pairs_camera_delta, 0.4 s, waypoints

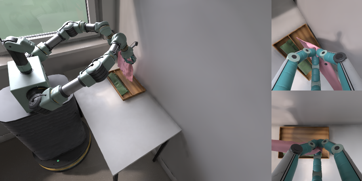R -23 -227 1131, 35 39 85, 8 89 -44, 0, tips 0 -5 147, 6 4 148, -8 7 148. L -142 -356 1256, 35 39 85, 77 -64 -2, 2, tips 0 8 147, 7 -6 147, -6 -7 146. Base. Camera 1788, 11 -67 -73

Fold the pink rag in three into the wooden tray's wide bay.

R: position x=+1 y=+1 z=-1 grip=+11 thumb thumb_x=+0 thumb_y=+16 thumb_z=-9 index index_x=-18 index_y=-11 index_z=-13 middle middle_x=+20 middle_y=-13 middle_z=-14 | L: position x=+1 y=+1 z=-1 rotation rx=+0.1 ry=+0.0 rz=+0.0 grip=+1 thumb thumb_x=+0 thumb_y=-14 thumb_z=-7 index index_x=-17 index_y=+11 index_z=-11 middle middle_x=+15 middle_y=+12 middle_z=-10 | base forward=+0 left=+0 turn_left=+0.0
